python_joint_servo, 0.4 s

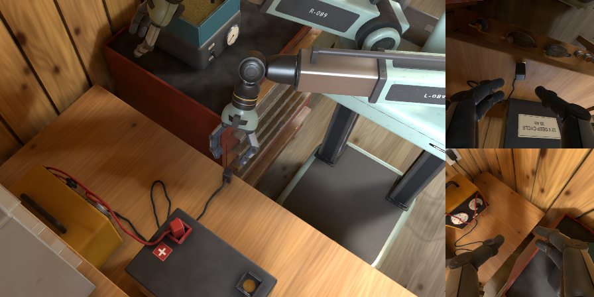R joints 46 116 41 0 -81 90, 434 -570 324, 40 -41 -82, -72 -69 0, 50, tips 0 -34 145, 12 33 147, -12 33 147. L joints -60 89 145 -28 -81 -14, 447 -292 95, 47 12 -87, -24 97 0, 50, tips 0 34 145, 12 -33 146, -12 -33 146. Torso joints 692. Camera 882 12 1030, -40 -31 -86, -60 80 0
right.servo_j([0.803, 2.027, 0.041, -0.001, -1.417, 1.572])
right.gripper.move(0.050)
right.move_thumb(0.000, -0.034, 0.145)
right.move_index(0.012, 0.033, 0.147)
right.move_middle(-0.012, 0.033, 0.147)
left.servo_j([-1.047, 1.549, 0.145, -0.492, -1.416, -0.241])
left.gripper.move(0.050)
left.move_thumb(0.000, 0.034, 0.145)
left.move_index(0.012, -0.033, 0.146)
left.move_middle(-0.012, -0.033, 0.146)
torso.move(0.692)

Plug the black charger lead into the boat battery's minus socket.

right.servo_j([0.800, 2.027, 0.041, -0.002, -1.417, 1.574])
right.move_thumb(0.000, -0.034, 0.146)
left.servo_j([-1.043, 1.528, 0.146, -0.493, -1.396, -0.234])
left.gripper.move(0.042)
left.move_thumb(0.000, 0.029, 0.145)
left.move_index(0.012, -0.029, 0.146)
left.move_middle(-0.012, -0.029, 0.146)
